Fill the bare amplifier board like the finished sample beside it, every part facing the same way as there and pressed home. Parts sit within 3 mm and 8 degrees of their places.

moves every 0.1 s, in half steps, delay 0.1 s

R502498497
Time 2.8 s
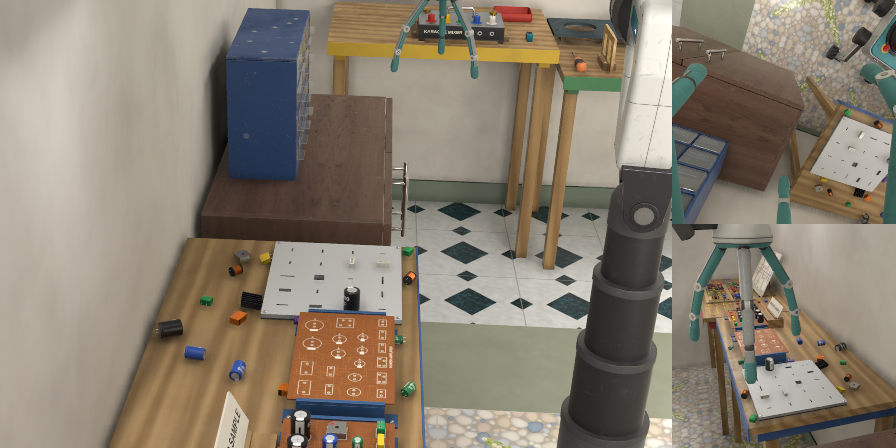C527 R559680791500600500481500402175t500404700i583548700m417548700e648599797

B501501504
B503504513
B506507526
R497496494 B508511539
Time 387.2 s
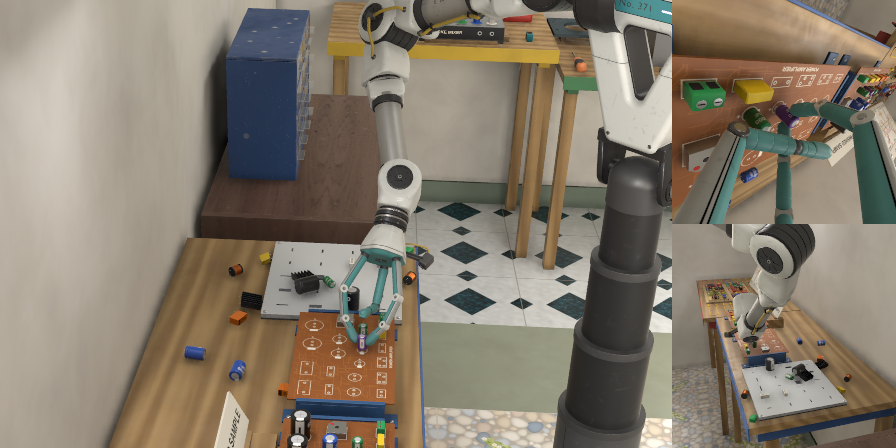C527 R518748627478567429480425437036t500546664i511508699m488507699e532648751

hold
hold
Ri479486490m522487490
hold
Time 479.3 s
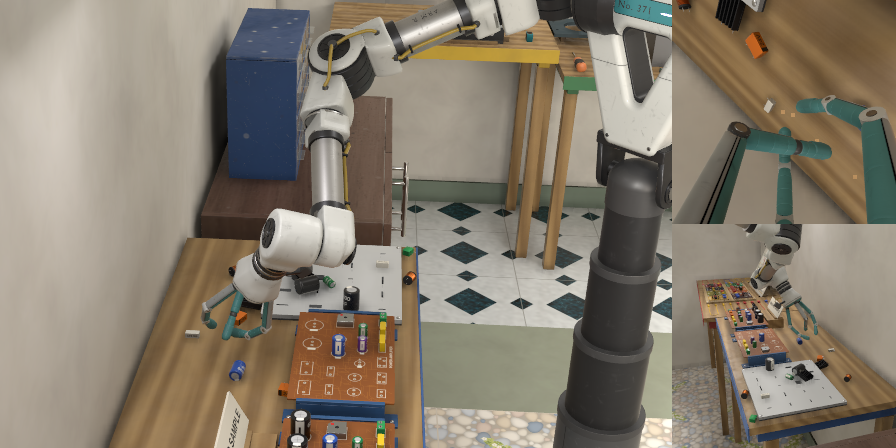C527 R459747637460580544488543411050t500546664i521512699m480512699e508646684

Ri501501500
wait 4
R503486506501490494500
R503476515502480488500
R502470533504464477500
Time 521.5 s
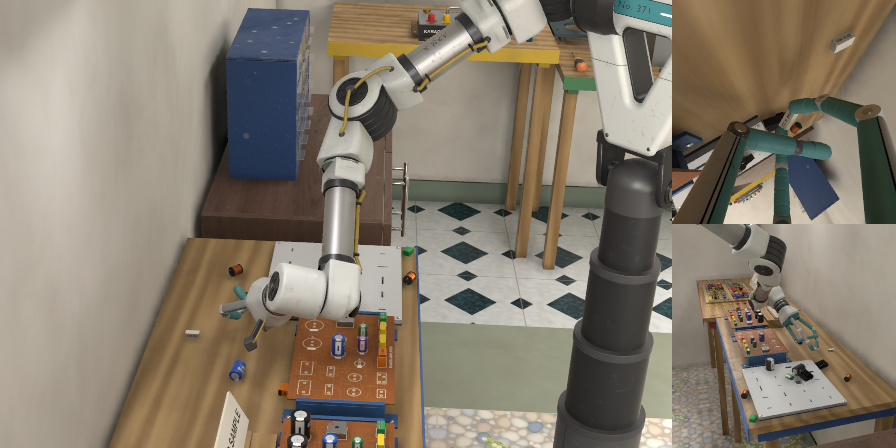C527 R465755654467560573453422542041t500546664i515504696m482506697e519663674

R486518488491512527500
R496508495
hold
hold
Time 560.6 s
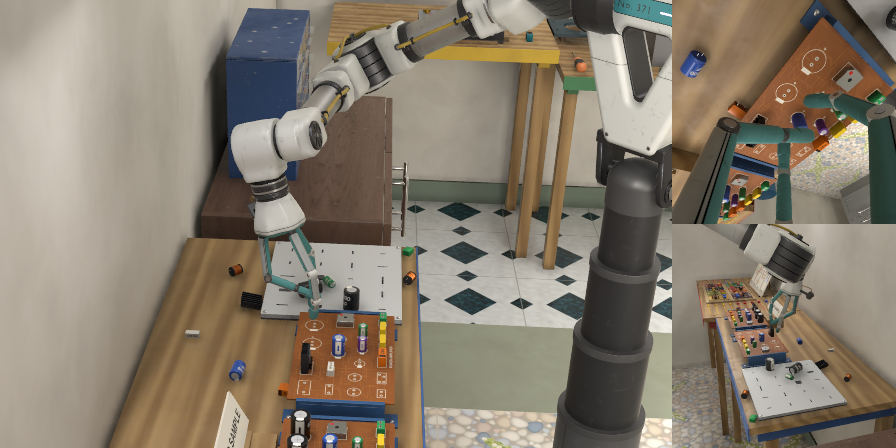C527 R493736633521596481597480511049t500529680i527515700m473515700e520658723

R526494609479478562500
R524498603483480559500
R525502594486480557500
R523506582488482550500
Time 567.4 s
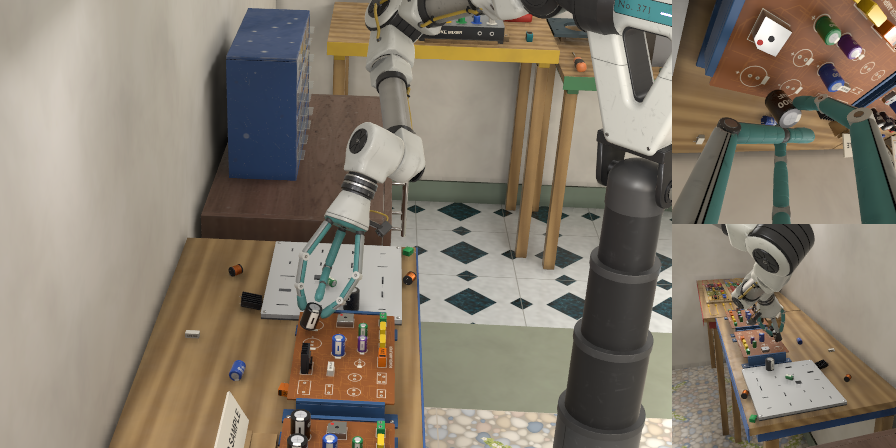C527 R497739637468580450500447415033t500530680i519507704m482505703e536647756

R502504476486538464500
R502502488491522479500
hold
hold
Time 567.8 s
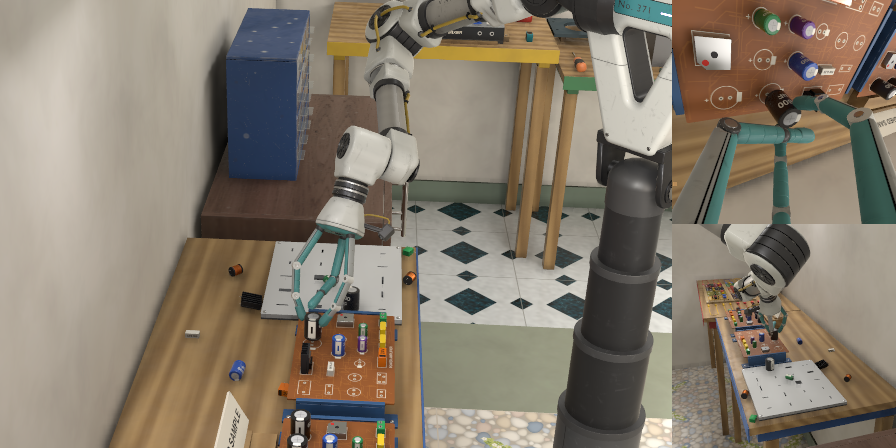C527 R498740632475582449466443425033t500530680i519507704m482505703e536652753

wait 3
R503498502
hold
R503498502
hold
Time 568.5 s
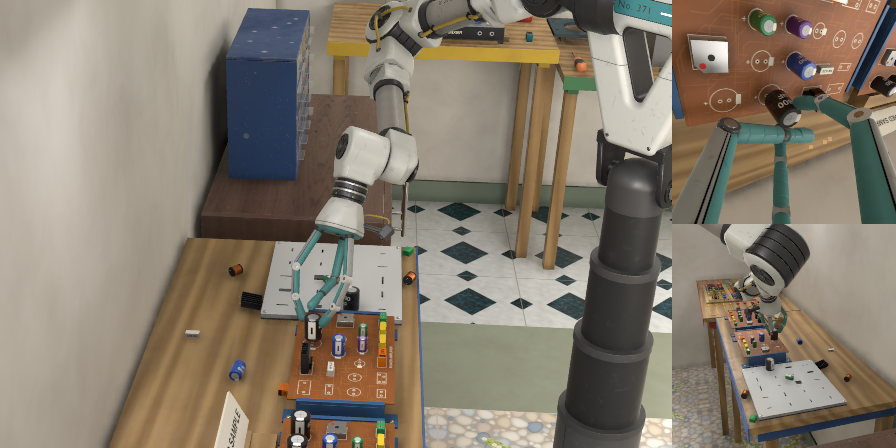C527 R498740632475582449465443426033t500530680i519507704m482505703e536652753

hold
R502500501502496501500
R502500501501490503500
R499502502502484504500
R499502502502484504500
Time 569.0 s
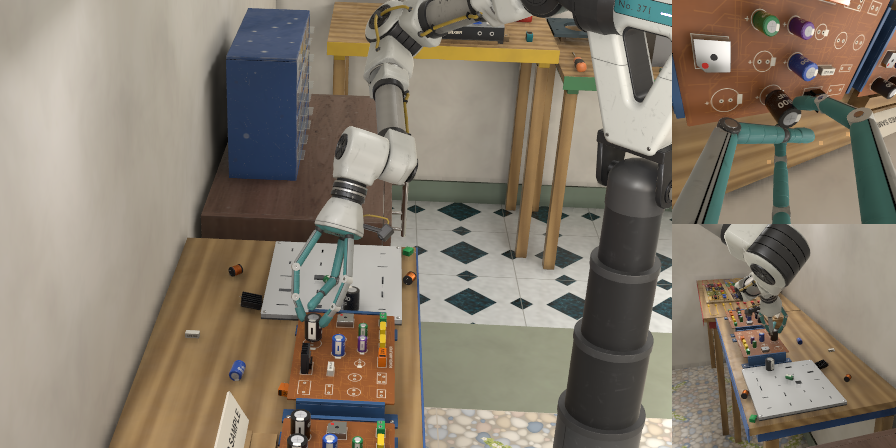C527 R498740632476582448466443425033t500530680i519507704m482505703e536651753

R500504500
R503502499502494501500
R503502499
R504502500
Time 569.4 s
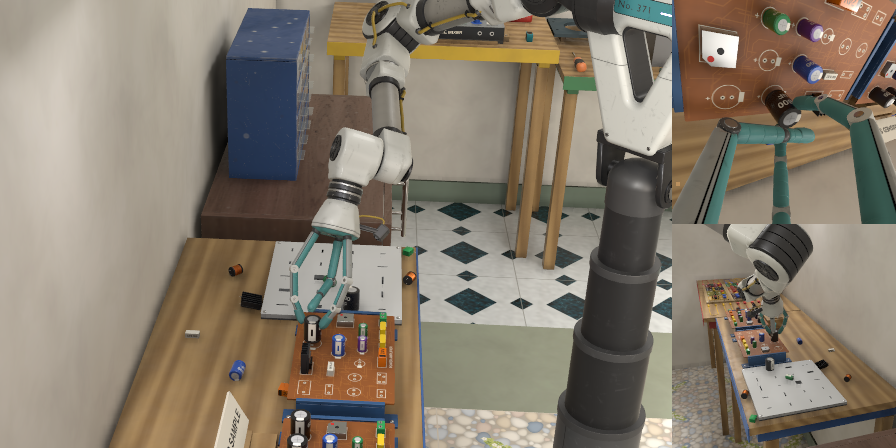C527 R497741632478582448473443422033t500530680i519507704m482505703e534650753

R503506502
R503506502
R503506502
hold
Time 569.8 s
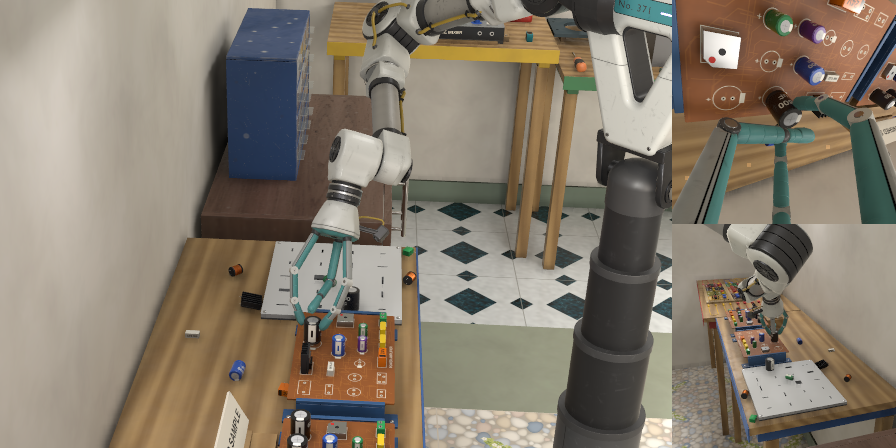C527 R497742632478582448473443422033t500530680i518507704m482505704e534650753

R504502500500500500500
hold
hold
hold
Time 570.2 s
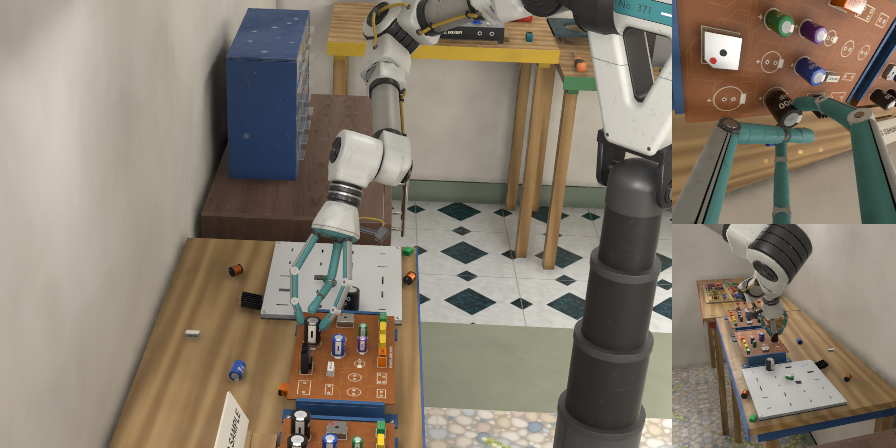C527 R497742633478582447473443422033t500530680i518508704m482506704e535650753

R503506499
R504508500
R504508500
hold
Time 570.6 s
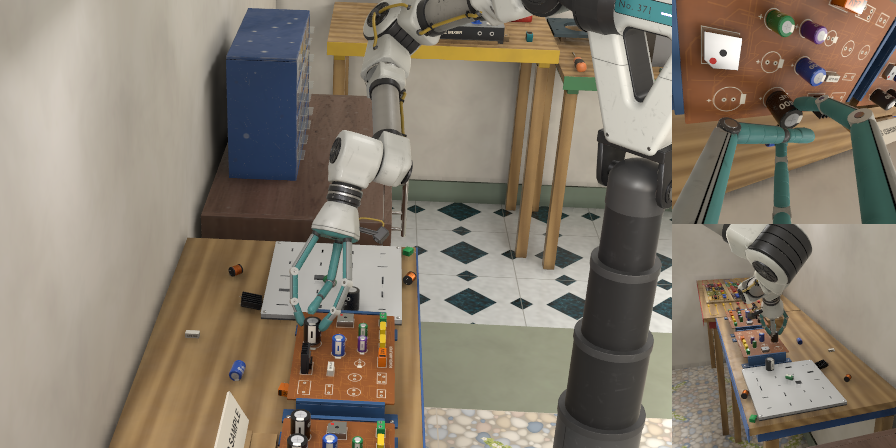C527 R497743632478582447473443422033t500530680i518509704m482506704e535650753

hold
Rt500477514
hold
Rt500479512
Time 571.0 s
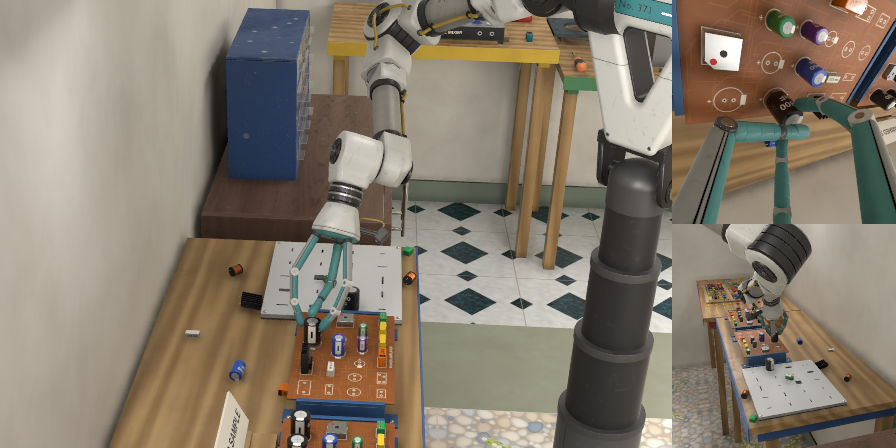C527 R497743633478582447474443422025t500517689i518509704m482507704e535651753

Rt500490505
Rt500482508
Rt500475510
Rt500475510
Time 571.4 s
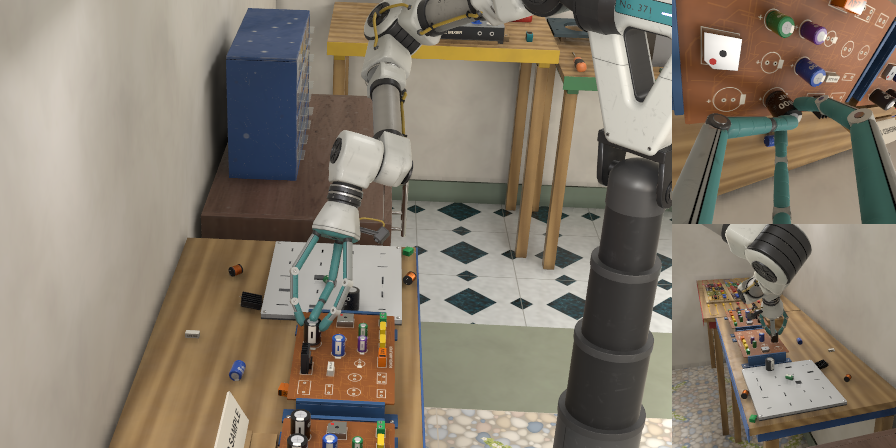C527 R497742632478582447474443422020t500510692i518508704m482506704e535650753

Rt500493503
Rt500489505
Rt500484507
Rt500478509
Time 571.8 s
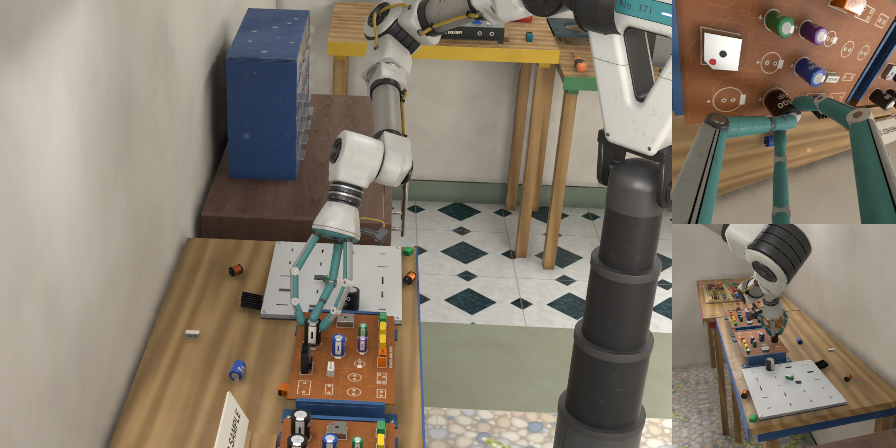C527 R498742632478582447474443423019t500509693i518507704m482505704e535650753

Rt500475509
Rt500474509
Ri483499496
R502512501
R503516499
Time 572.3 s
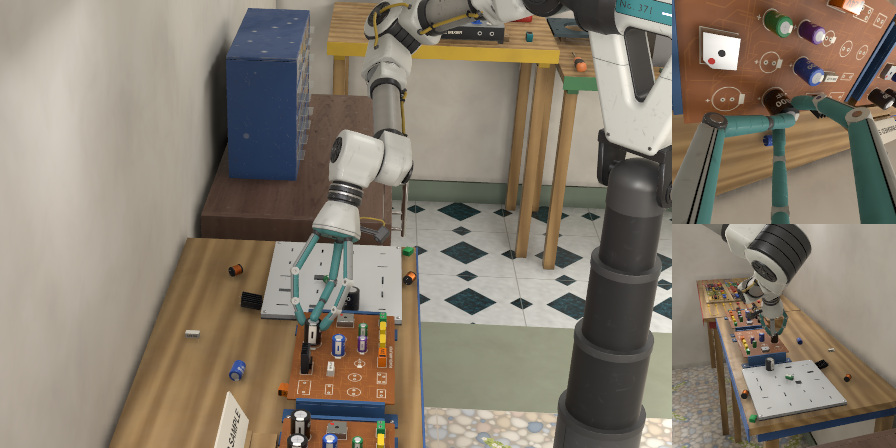C527 R498742632478582447474442423017t500507693i518505704m482503704e535650753

R501518498
R503520499
hold
R503516502
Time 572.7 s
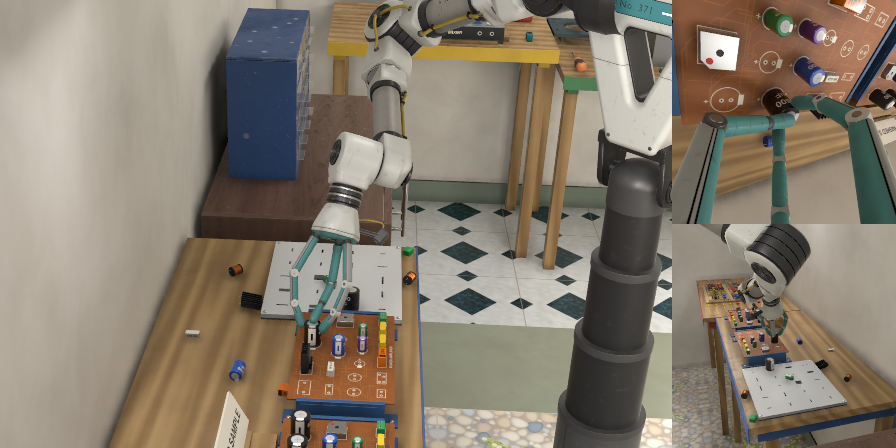C527 R497743632478582447474442423017t500507693i518505704m482503704e535651753

hold
hold
Rt500523486
hold
Rt500520488i483498496m517498496
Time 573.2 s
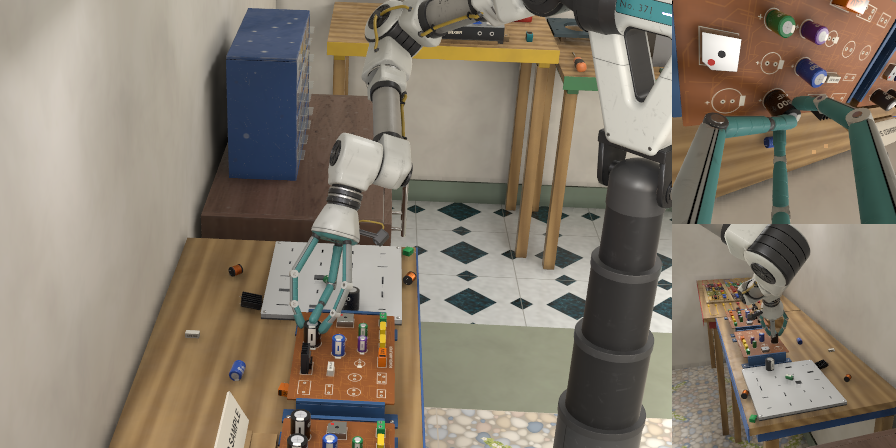C527 R497744632478582447474443422024t500517688i518508704m482506704e535651752

Rt500506496i483495496m518495495
R503508499
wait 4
R502500497
R501492494
R501492494
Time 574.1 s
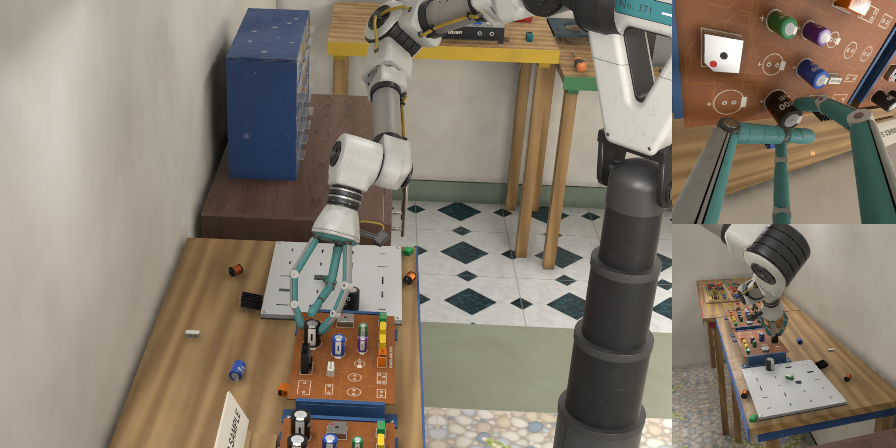C527 R497744632478582447474443422033t500530679i518508704m482506704e535652753

hold
hold
hold
Rt500516485i510506500m486508500
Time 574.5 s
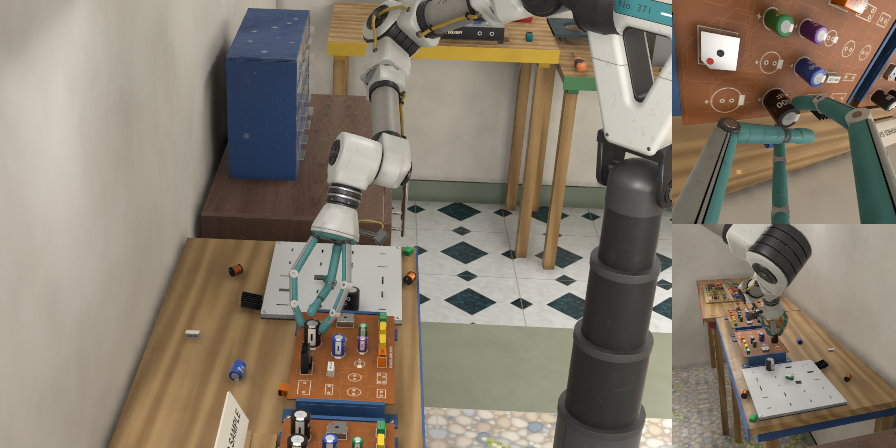C527 R497743632478582448473443422032t500530679i518506704m482503703e535651752

Ri515509500
Rm486509499
Ri505504499m495505499
Ri496500497m504502498
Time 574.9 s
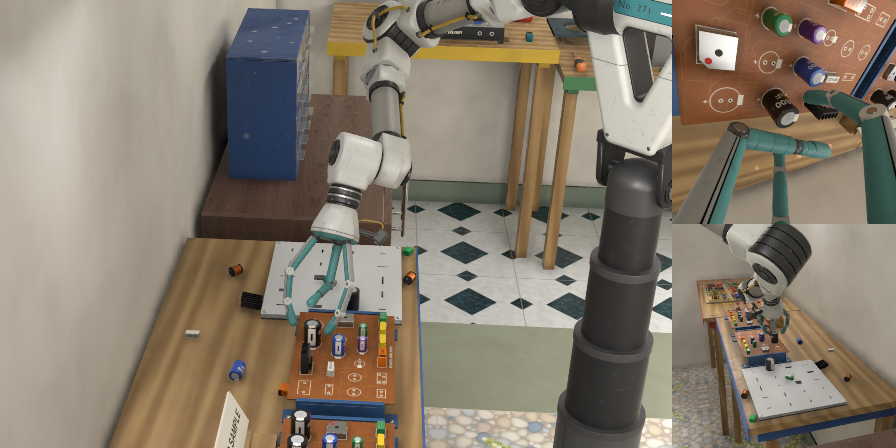C527 R497743631478582447473443422063t500546665i532514704m468512703e535652752

Ri494500497m506501498
R503498499i496500497m505501498
hold
Rm501501499
hold
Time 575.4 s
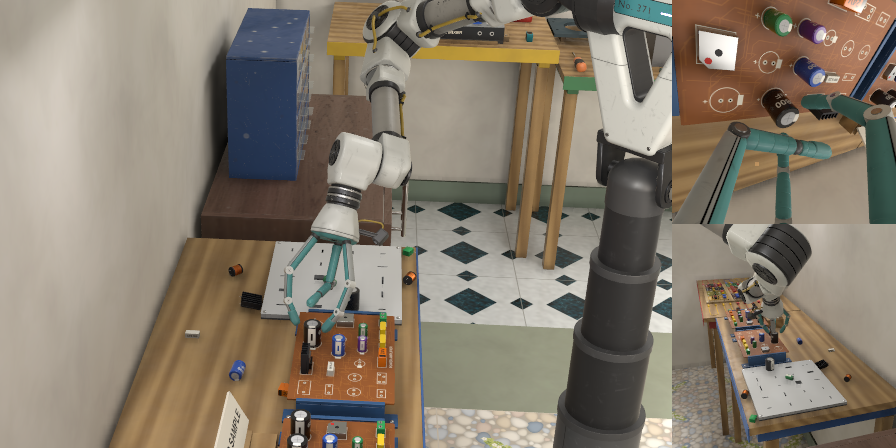C527 R497743631478582448473443422056t500546664i525514700m475514700e535652752

hold
R503488506507496504500
R506480515518492508500
R508474530533488512500
R510474543545482514500
R515480563554478514500
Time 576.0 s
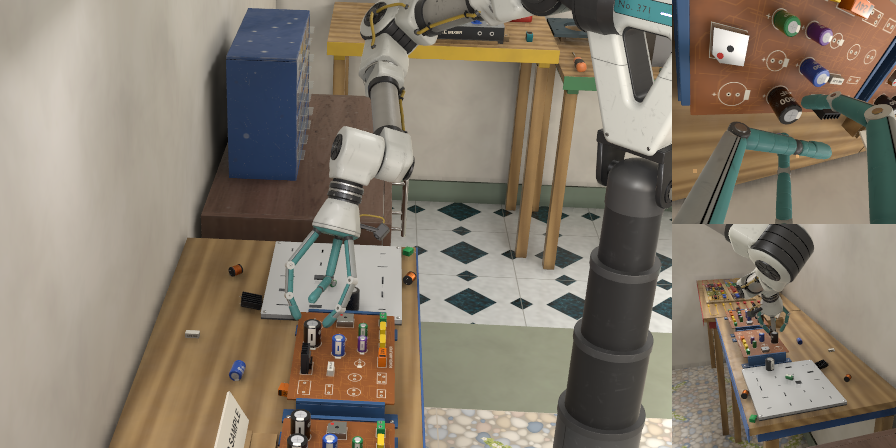C527 R497741634477586454478449417057t500546664i525514700m475514700e533650751

R516484578561474514500
R518490590562472512500
R517494595563472510500
R518502598565472507500
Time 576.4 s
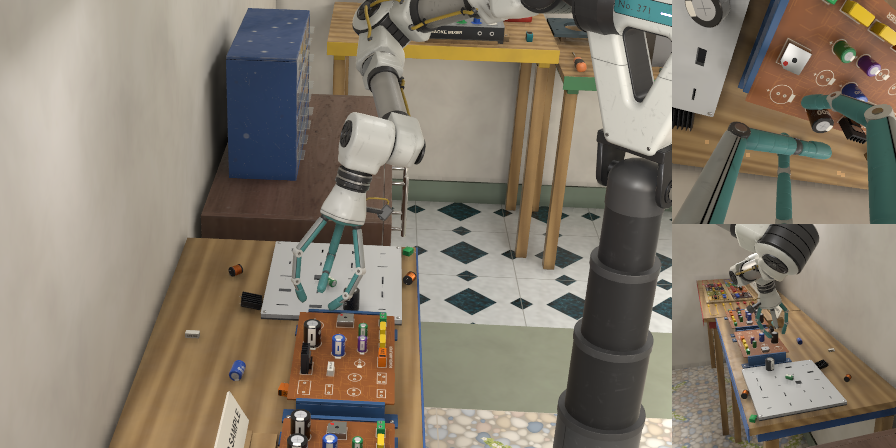C527 R499739648474595481494479402057t500546664i525514700m475515700e529647749

R518506598564472504500
R518514598564472501500
R518518598564474500500
R517524595565474498500
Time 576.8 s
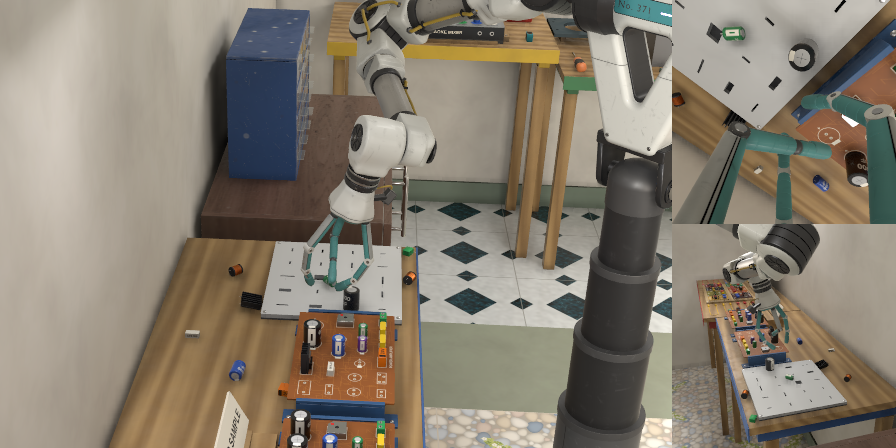C527 R502741667472595512512515402057t500546664i525514700m475515700e528648746

R517530588565474495500
R515532575561476493500
R513532558555480492500
R511530541543484492500
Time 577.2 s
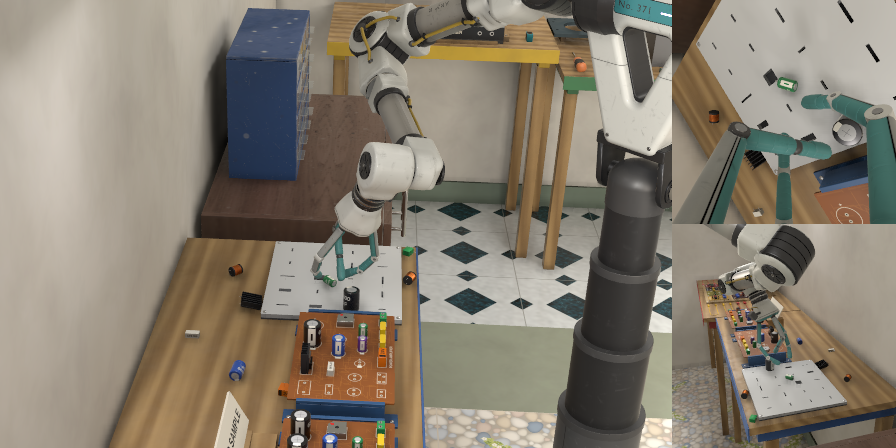C527 R504745685470586541527549417057t500546664i525514700m475515700e528655741

R508526527533488494500
R506516515
R505508507510498499500
hold
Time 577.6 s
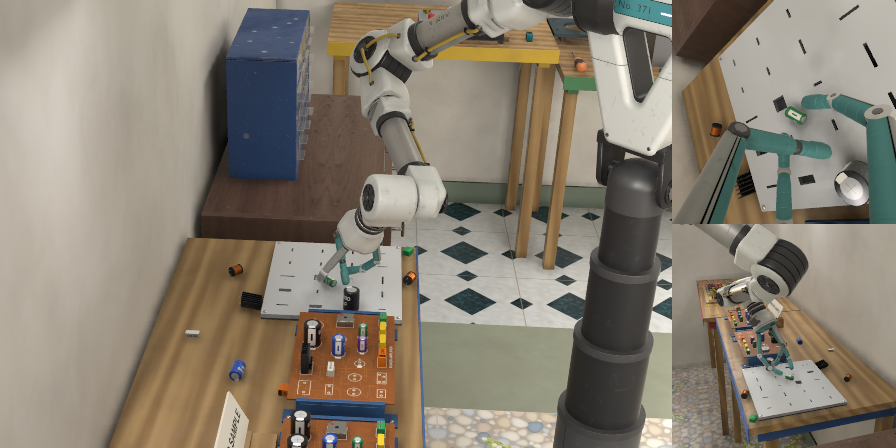C527 R505750692470577557535564432057t500546664i525514700m475515700e529662735

R503498499
hold
hold
Ri494497500m506497500
hold
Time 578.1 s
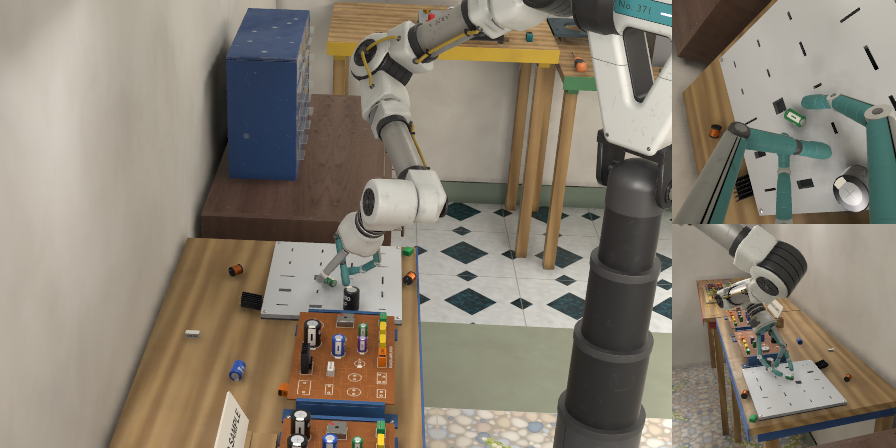C527 R505750692470576558535565433057t500546664i525514700m475515700e529662735

Rm505497500
hold
hold
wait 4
R501488503497492498500
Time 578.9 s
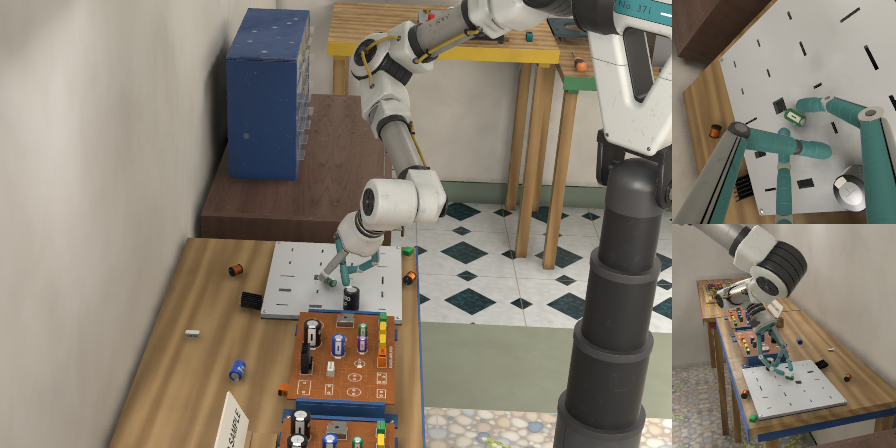C527 R505750692470576558535565433048t500546664i519511700m481511700e529662735

R499482506491482495500
R497500510486472492500
R496526511484468491500
R498538508489474491500
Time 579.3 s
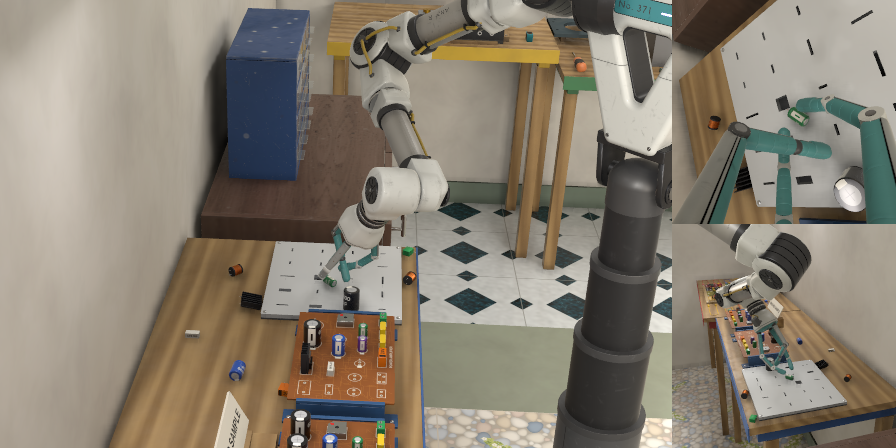C527 R504750692466580550544561434048t500546664i519511700m481511700e528658739

R498532503
R500520500
R503512499
hold
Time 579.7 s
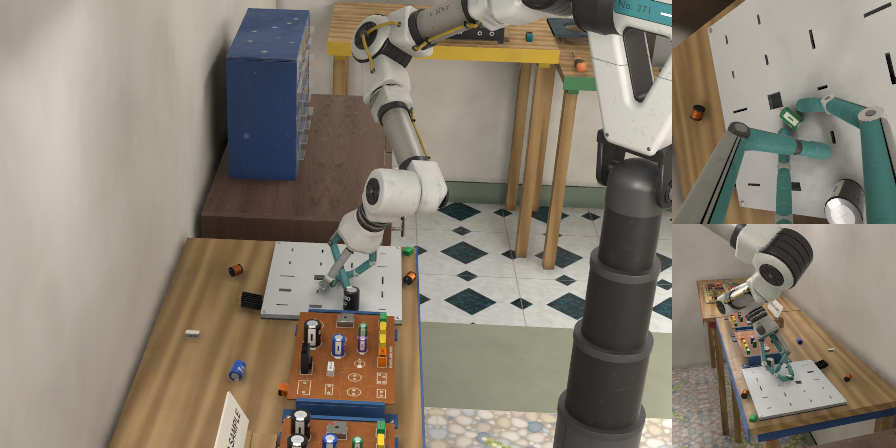C527 R503755693465582544552557436048t500546664i519511700m481511700e529655742

hold
Ri500501500m500501500
Ri500502500m500502500
Ri500504500m501504500
hold
Ri484493495m517493495
Ri484492495m516492495
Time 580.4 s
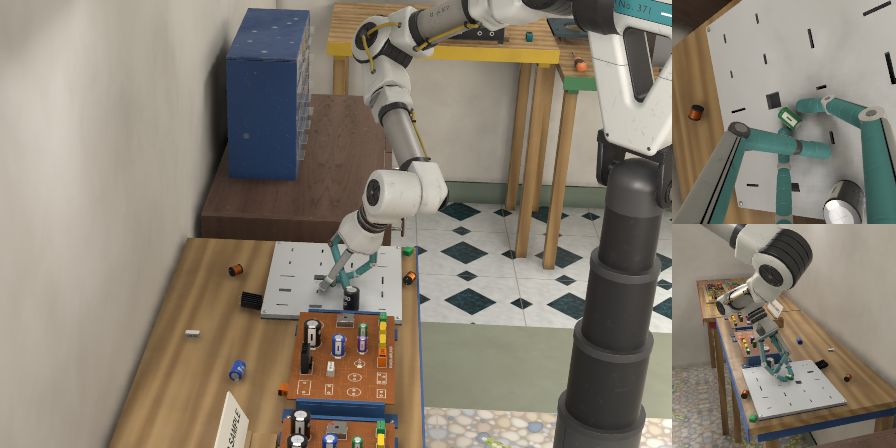C527 R504756693464582544552557436046t500546664i518511699m482511699e529656742

hold
Ri491499497m509499497
Rm509501497
hold
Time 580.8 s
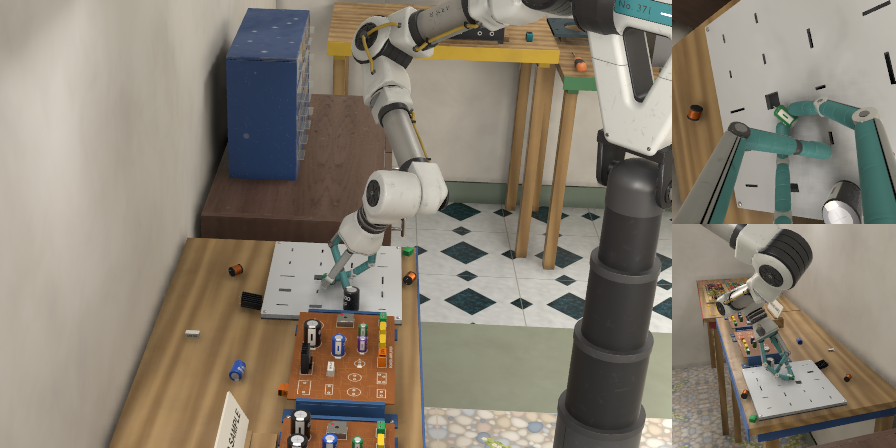C527 R504756693465582544552557436035t500546664i512505697m488505697e529656742

hold
Rm509499497
hold
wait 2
Re517514510
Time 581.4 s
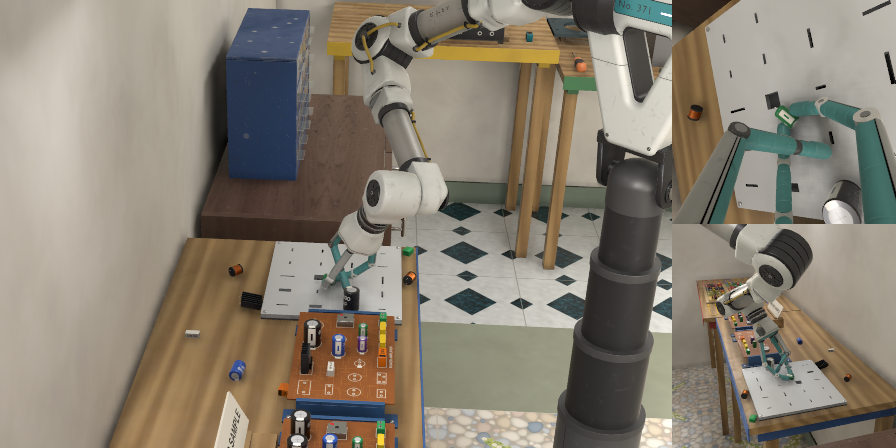C527 R504756693465582544552557436036t500546664i512506697m488506697e529656742

Re532528516
Re545538518
Re547540518
R503498499e551544515
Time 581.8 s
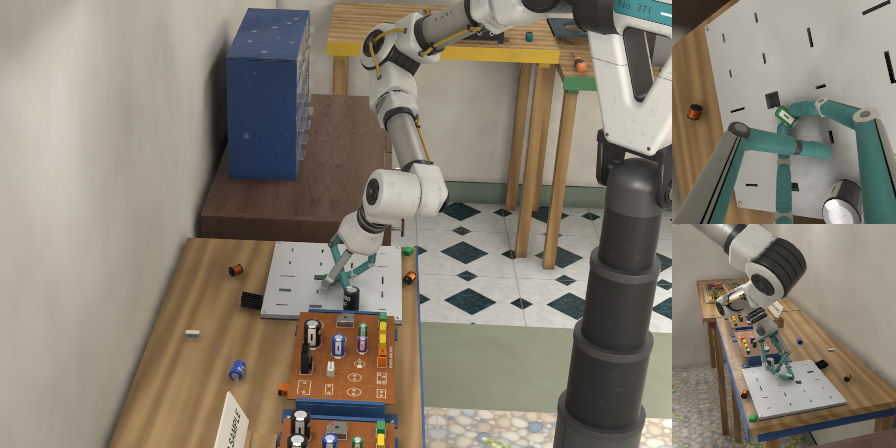C527 R504756692465583544552556436036t500546664i512506697m488506697e533660744

R501498498501500503500e557548514
Re560550511
Re564552509
Re568552506
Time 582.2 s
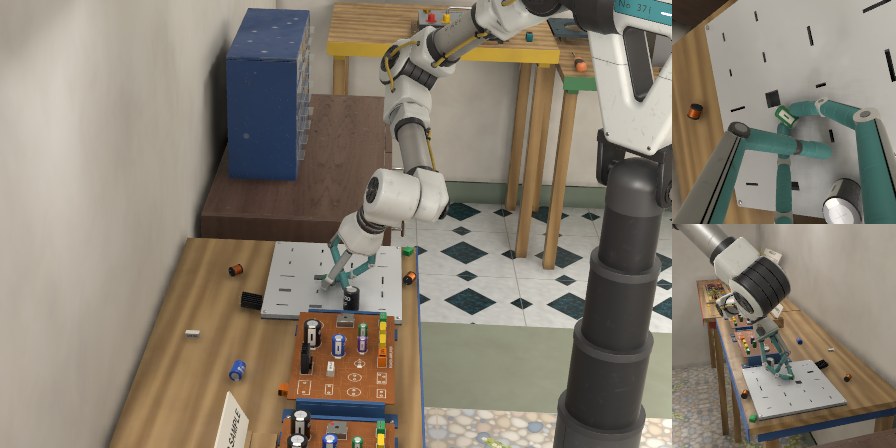C527 R504756692465583544552556436036t500546664i512506697m488506697e543668746

Re572554502
Re576554495
Re579556490
Re582556485
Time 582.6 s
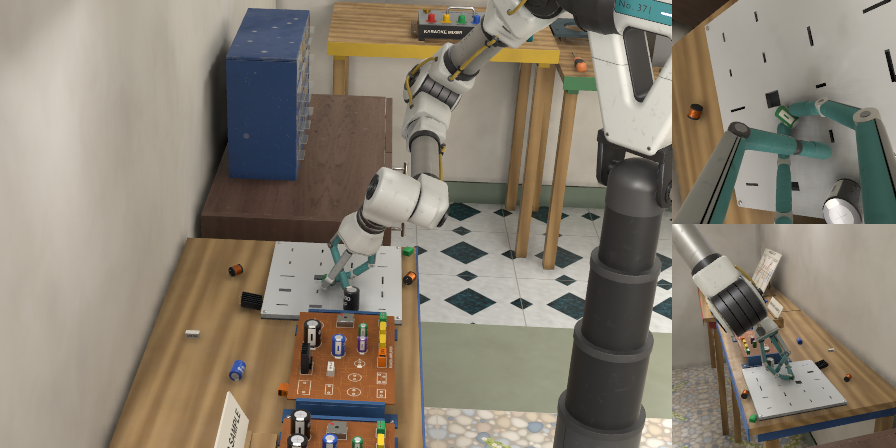C527 R503756692465583544552557436036t500546664i512506697m488506697e555678745

Re583554480
R502492501499492497500e558530491
R500484500499480490500e523500516
R496478500496462482500
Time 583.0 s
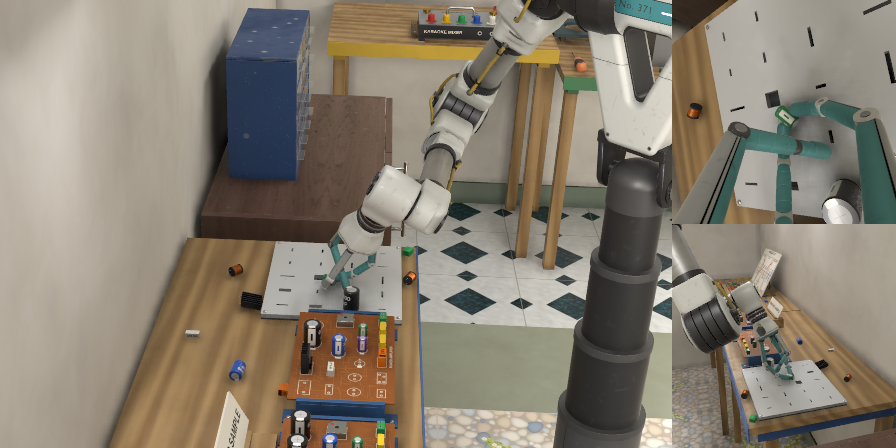C527 R504756692465583543554556437036t500546664i512506697m488506697e568687742

R490478497493446475500
R487478495491428472500
R483480490487416470500
R481484489486408472500e444372588
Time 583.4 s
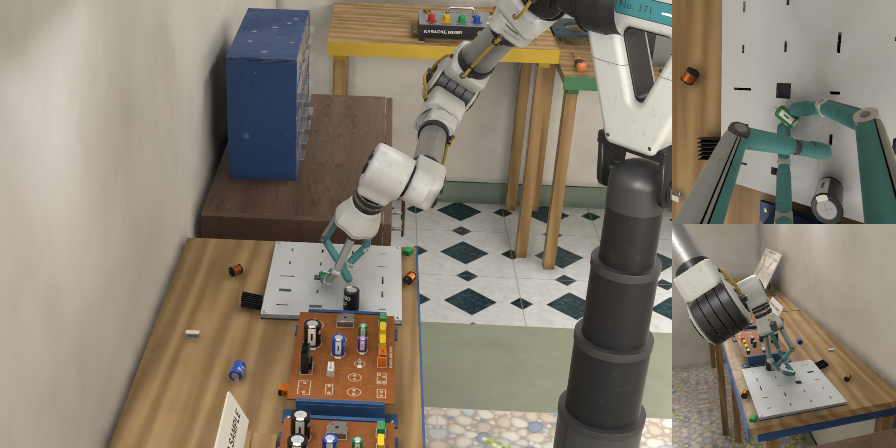C527 R501753691465590528579544457036t500546664i512506697m488506697e564679751

R478486485486404476500e444362579
R478490483484400484500e446358566
R476492482483400490500e445356552
R476496482480400498500
